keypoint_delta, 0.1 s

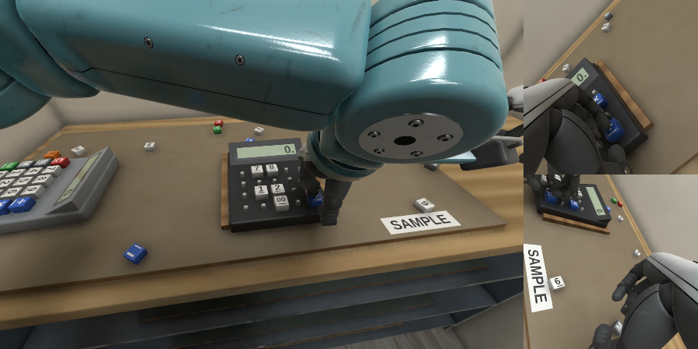R 350 178 252, 0 100 0, -74 0 67, 21, tips 17 21 106, 17 72 108, 7 43 74. L 82 236 207, 1 100 -7, 13 -7 -99, 13, tips 17 -27 106, 18 -66 105, 6 -44 74. Base. Head 0 40. Camera 1142, 0 64 77, 100 0 0

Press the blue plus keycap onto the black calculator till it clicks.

R499500502503500496497500502t499500501i499500500m500500499 L501506500498498491497500500t500502500i499495505m499500500 E500500
